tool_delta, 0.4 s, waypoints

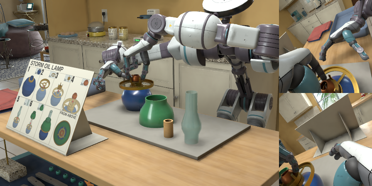R -114 450 1724, 58 45 -68, -76 0 -65, 119, tips 21 -33 140, 30 149 141, 6 149 142. L -32 397 1636, 0 100 0, 98 0 -18, 23, tips 22 -29 153, 22 -88 155, 9 -56 79. Camera 1418, -1 28 96, 100 4 0

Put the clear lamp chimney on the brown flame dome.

R500500500t500500500i501500499m500501500 L500500469500500500504t500503500i499497500m500500507
